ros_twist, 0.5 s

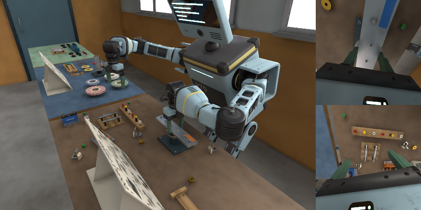R 521 -318 229, 0 0 -100, -33 94 0, 110. L 381 82 92, 1 0 -100, -100 0 -1, 58. Base. Camera 894 831 701, -43 -77 -47, -86 50 -3

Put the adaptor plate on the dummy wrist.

right_twist: {linear: {x: 0.000, y: 0.000, z: 0.000}, angular: {x: 0.00, y: 0.00, z: 0.00}}
right_gripper: {position: 0.110}
left_twist: {linear: {x: 0.000, y: -0.001, z: -0.016}, angular: {x: 0.00, y: 0.00, z: 0.00}}
left_gripper: {position: 0.048}
cmd_vel: {linear: {x: 0.000, y: 0.000}, angular: {z: 0.000}}
